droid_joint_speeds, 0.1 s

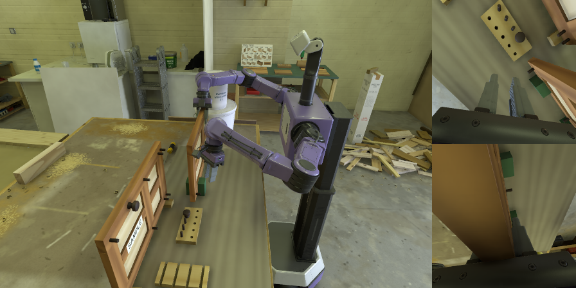R joints 112 19 83 72 95 94 114, 554 11 284, 0 38 -93, -100 0 0, 28. L joints 112 77 84 108 48 125 28, 469 396 229, 11 9 -99, 66 -75 0, 23. Torso joints 788. Base. Camera 363 1205 866, 9 -86 -51, -100 -10 0

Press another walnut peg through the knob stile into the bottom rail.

[0.00, 0.00, 0.00, 0.00, 0.00, 0.00, 0.00, 0.81, -0.21, -0.14, -0.01, -0.37, 0.12, -0.27, 0.67, 0.76, 0.000, 0.000, 0.000, 0.00]
